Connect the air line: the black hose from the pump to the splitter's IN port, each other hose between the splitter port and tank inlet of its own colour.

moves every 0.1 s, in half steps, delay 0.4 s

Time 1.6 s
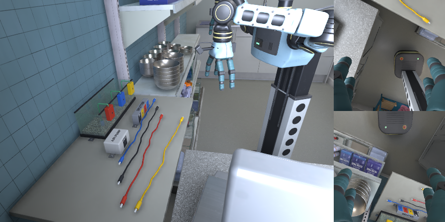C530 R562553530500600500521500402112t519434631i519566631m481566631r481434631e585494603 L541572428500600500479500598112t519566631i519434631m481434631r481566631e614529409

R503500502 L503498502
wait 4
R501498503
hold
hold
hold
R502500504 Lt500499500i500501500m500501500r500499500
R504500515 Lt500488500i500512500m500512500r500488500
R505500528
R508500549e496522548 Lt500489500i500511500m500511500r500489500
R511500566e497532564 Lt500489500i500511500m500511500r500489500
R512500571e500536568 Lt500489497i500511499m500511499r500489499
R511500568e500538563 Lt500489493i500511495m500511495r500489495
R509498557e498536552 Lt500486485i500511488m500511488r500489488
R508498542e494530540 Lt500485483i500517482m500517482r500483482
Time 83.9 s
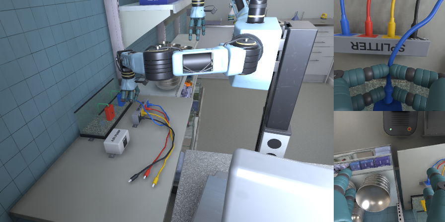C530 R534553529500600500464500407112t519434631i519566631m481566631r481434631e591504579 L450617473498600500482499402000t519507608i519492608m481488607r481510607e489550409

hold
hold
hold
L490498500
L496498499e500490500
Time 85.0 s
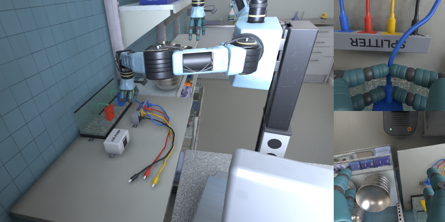C530 R534553529500600500464500407112t519434631i519566631m481566631r481434631e591503579 L449617473497600500482499402000t519507608i519492608m481488607r481510607e489549409

hold
Lt500489490i500517483m500518485r500483484
L503498499t500497496i500508492m500509493r500492493
Lt500507501i500495500m500499500r500503500
Lt500511502i500490502m500494502r500508502
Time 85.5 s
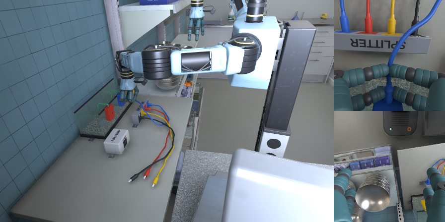C530 R533553529500600500464500407112t519434631i519566631m481566631r481434631e591503579 L449617473498600500482499402000t519507607i519492608m481488607r481510607e489549408

Lt500511502i500488502m500494502r500508502
Li500492501m500494501r500507501
Lt500502500i500497500m500498500r500503500
Lr500500499
L506496499t500499500r500499500
L514486497
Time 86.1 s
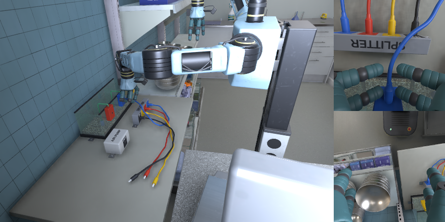C530 R534553529500600500464500407112t519434631i519566631m481566631r481434631e592503579 L449617473498600500483499402020t519519609i519482609m481482609r481518609e489549409

L526472491
L540456470500494500500
L551448443501486498500
L548456405501472498500
L540470375501462496500
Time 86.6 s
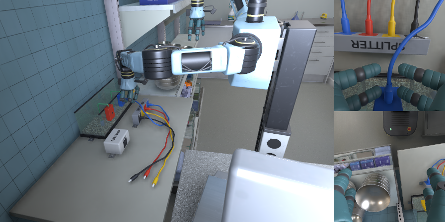C530 R534553529500600500464500407112t519434631i519566631m481566631r481434631e591503579 L450616473497600500483499402020t519518609i519482609m481481609r481518609e490548407

L532486355501454496500e554494382
L525496347499452494500
L522504345499450494500
L522514345499450494500
L522526345499450497500
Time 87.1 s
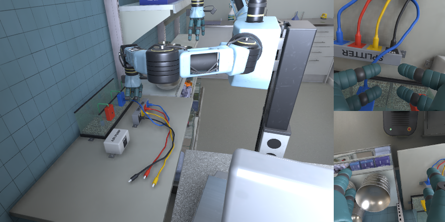C530 R534553529500600500464500407112t519434631i519566631m481566631r481434631e591503579 L458608456498600500500500400020t519518609i519482609m481481609r481518609e496545388

L522536348499450497500
L521542349499450497500
L521546352499452497500
L521548352499452497500
L520548354499452497500
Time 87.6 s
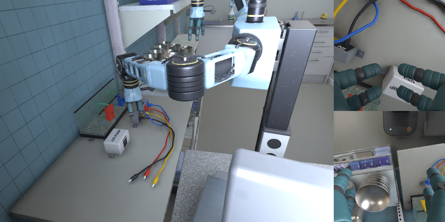C530 R534553529500600500464500407112t519434631i519566631m481566631r481434631e591503579 L462611426500600501533501405020t519518609i519482609m481481609r481518609e512548368

L520548358499454497500
L519546367499456497500
L517544383500462500500
L515542404500470500500
L511538435500478500500
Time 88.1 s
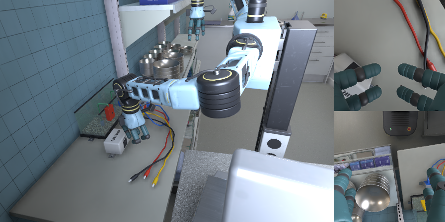C530 R534553529500600500464500407112t519434631i519566631m481566631r481434631e591503579 L465621397502600502561501421020t519518609i519482609m481481609r481518609e528551357

L508534460
L504524481
hold
hold
hold
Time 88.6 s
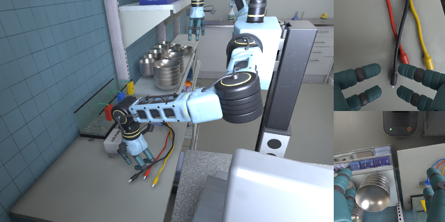C530 R534553529500600500464500407112t519434631i519566631m481566631r481434631e591503579 L467629379502600503576500435020t519518609i519482609m481481609r481518609e536552354

L504498501
hold
hold
L502498501502502497500
L502498501506506495500
L503500502511508491500
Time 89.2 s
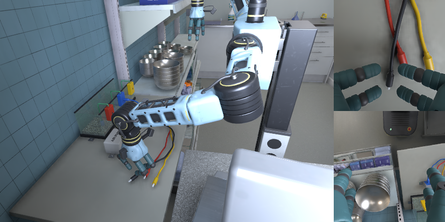C530 R534553529500600500464500407112t519434631i519566631m481566631r481434631e591503579 L467631378502600503576500435020t519518609i519482609m481481609r481518609e536552354

L504500501513512487500
L504502501515512486500
L504502501515514486500
L504510501515512486500
L503518502513512487500
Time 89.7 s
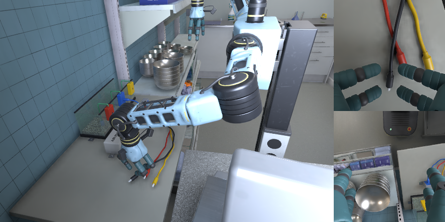C530 R533553529500600500464500407112t519434631i519566631m481566631r481434631e591503579 L468631378507600507574500433020t519518609i519482609m481481609r481518609e534552354

L502526501
L502528501
L502522501501506498500
L499512504501508498500
L497502508500514500500
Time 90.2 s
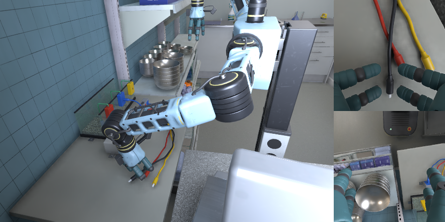C530 R534553529500600500464500407112t519434631i519566631m481566631r481434631e591503579 L468634378517597516568500427020t519518609i519482609m481481609r481518609e529552356

L496500509500516500500
L494498508500518500500
L494498508500518500500
L494498508500518500500
L494498508499518502500
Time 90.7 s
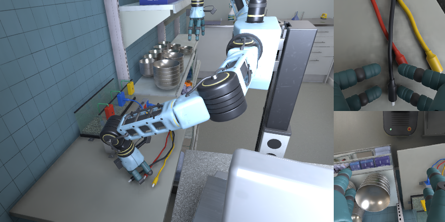C530 R534553529500600500464500407112t519434631i519566631m481566631r481434631e591503579 L468637379519597515563500423020t519518609i519482609m481481609r481518609e527553358

L494498508499518502500
L494498508499516502500
L497502508497512505500
L498504506496508509500
L501508503494506513500
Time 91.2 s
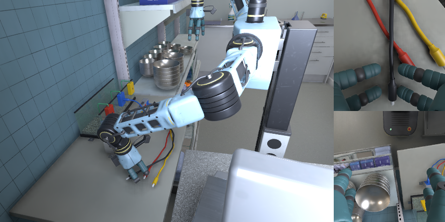C530 R534553529500600500464500407112t519434631i519566631m481566631r481434631e591503579 L466637380520597513553500415020t519518609i519482609m481481609r481518609e524553359

L502508501493502514500
L503508499491500516500
L502508501491500516500
L502510501491500516500
L502512501493500514500
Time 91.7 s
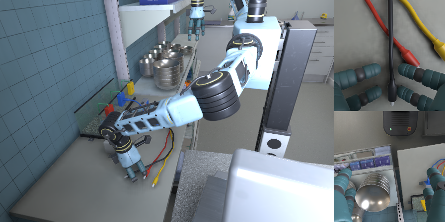C530 R534553529500600500464500407112t519434631i519566631m481566631r481434631e591503579 L465638381516598509548500412020t519518609i519482609m481481609r481518609e525553359

L502512501494500513500m500500501
L500510500496500509500
Lt500495500i500505500m500504502r500496502
L501508498499500502500
L503508499t500495500i500505500m500504501r500496501
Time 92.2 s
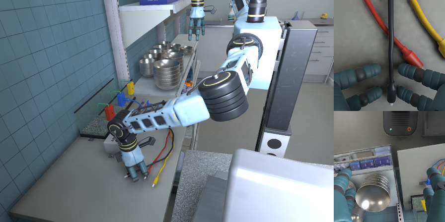C530 R534553529500600500464500407112t519434631i519566631m481566631r481434631e591503579 L465639381505600503548500412020t519518609i519482609m481482608r481518608e528553357

L503508499t500495500i500505500m500504501r500496501
Lt500495500i500505500m500499501r500501501
Lt500496500
Lt500495500i500504500
Li500504500
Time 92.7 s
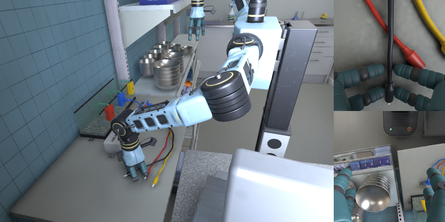C530 R534553529500600500464500407112t519434631i519566631m481566631r481434631e591503579 L464639381502600501548500412008t519512609i519487609m481487608r481513608e529553357

Lt500498499i500504498m500503499r500497499
Lt500492493i500513490m500513492r500488492
Lt500488488i500520482m500519484r500481484
Lt500486487i500521480m500520482r500480482
Lt500487488m500518484r500481484
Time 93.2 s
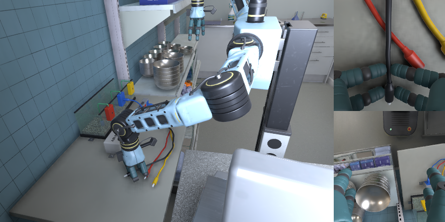C530 R534553529500600500464500407112t519434631i519566631m481566631r481434631e591503579 L465639381502600502548500412003t519508609i519489609m481486608r481514608e529553357

Lm500518484
Li500520481
hold
hold
L503490499
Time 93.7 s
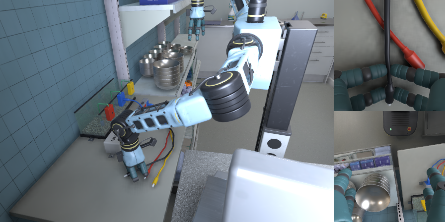C530 R534553529500600500464500407112t519434631i519566631m481566631r481434631e591503579 L465640381502600501548500412001t519508608i519490607m481489607r481512606e529553357

L502472504500502500500
L503450524500508500500
L505436552500518500500
L508446588500530500500
L510468613500542500500
L508488619500548500500
L507500609501550498500
L506502587501552498500
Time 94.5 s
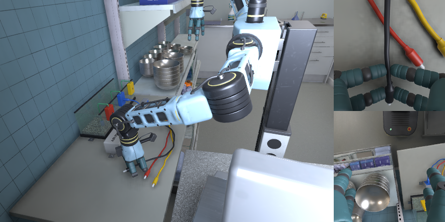C530 R533553529500600500464500407112t519434631i519566631m481566631r481434631e591503579 L465633385502600501543500410001t519508608i519490607m481489607r481512607e530552356

L506502565500552500500
L505500545502550501500
L503500531502546501500
L501502523502540501500
L498506518500534500500
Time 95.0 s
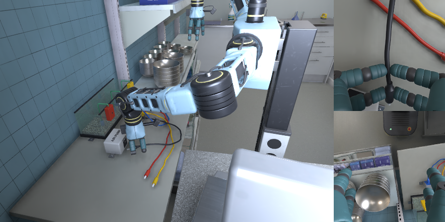C530 R533553529500600500464500407112t519434631i519566631m481566631r481434631e591503579 L466631405503600500513500401001t519508608i519490607m481489607r481512607e521553361

L494512513500524500500
L490518510500516500500
hold
hold
hold
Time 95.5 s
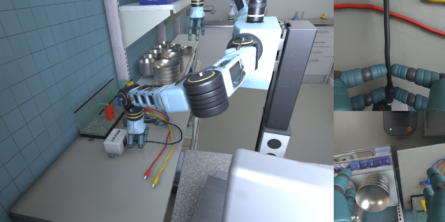C530 R534553529500600500464500407112t519434631i519566631m481566631r481434631e591503579 L465632411503600500484500401001t519508608i519490607m481489607r481512607e518553363

hold
L499500502501500506500
L498500503502500511500
L497500505503498514500
L495498507503498514500
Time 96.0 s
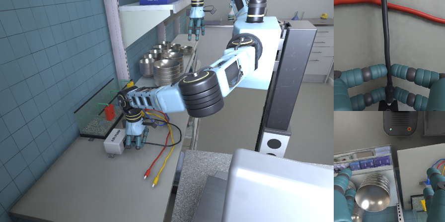C530 R534553529500600500464500407112t519434631i519566631m481566631r481434631e591503579 L464634412503600500479500402001t519508608i519490607m481489607r481512607e517554364

L494498505502498511500
L492498504
L491500503
L488500504
L485498504i500520482
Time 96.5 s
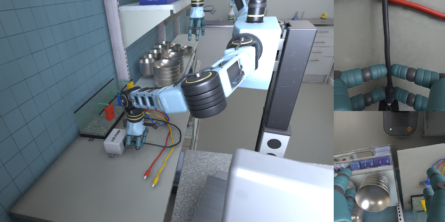C530 R534553529500600500464500407112t519434631i519566631m481566631r481434631e591503579 L463634413496600501480500402001t519508608i519490607m481489607r481512607e518554363

L482498505
L484498506
L485498504
L482498505
L479498505r500481483
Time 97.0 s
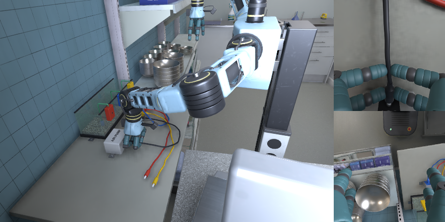C530 R533553529500600500464500407112t519434631i519566631m481566631r481434631e591503579 L460634413494600501480500402001t519508608i519490607m481489607r481512607e517554364

L479498505e481494514
L477498506
hold
hold
hold
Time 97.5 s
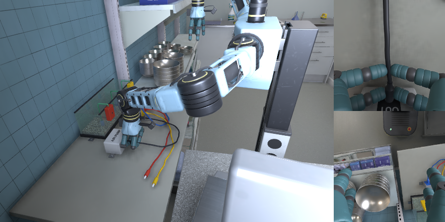C530 R534553529500600500464500407112t519434631i519566631m481566631r481434631e591503579 L458634414494600501480500402001t519508608i519490607m481489607r481511607e515554365

hold
hold
L492496502
L496496502
L502496501
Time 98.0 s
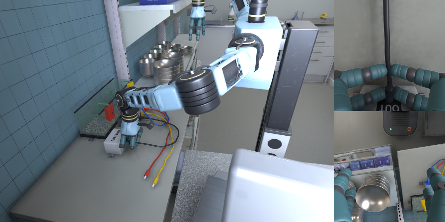C530 R534553529500600500464500407112t519434631i519566631m481566631r481434631e591503579 L457634414494600501480500402001t519508608i519490607m481489607r481511607e514554366

L507496500
hold
hold
hold
hold
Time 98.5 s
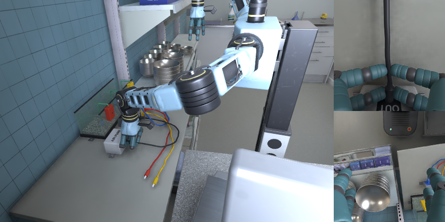C530 R534553529500600500464500407112t519434631i519566631m481566631r481434631e591503579 L457634414494600501480500402001t519508608i519490607m481489607r481511607e515554365

Lr500482483
Lt500492492i500515488m500513489r500486489
L503496502t500502498i500503497m500503497r500497497
Lt500509501i500493502m500494502r500505502
Lt500510502i500491502m500493502r500507502
Lt500509502i500490502m500493502r500506502
Lt500503501i500495501m500496501
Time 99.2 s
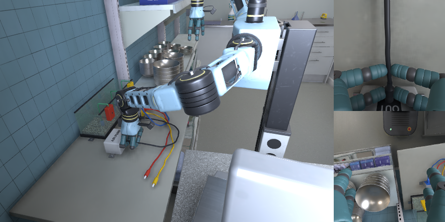C530 R533553529500600500464500407112t519434631i519566631m481566631r481434631e591503579 L458634414494600501480500402002t519509608i519490607m481488607r481512607e515553365

Lm500499500r500501500
L503496499
L507484497i500501500
L515468496500498500500
L526456486500488500500
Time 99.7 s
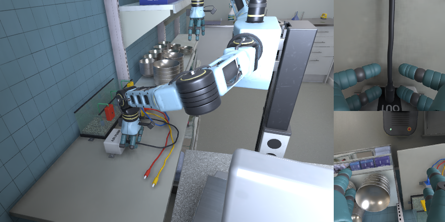C530 R534553529500600500464500407112t519434631i519566631m481566631r481434631e591503579 L458634414494600501480500402021t519519609i519481609m481481609r481519609e515553365

L534452475498476499500
L538462463499464497500
L537476457499456497500
L533490455501452496500
L532498454501450496500
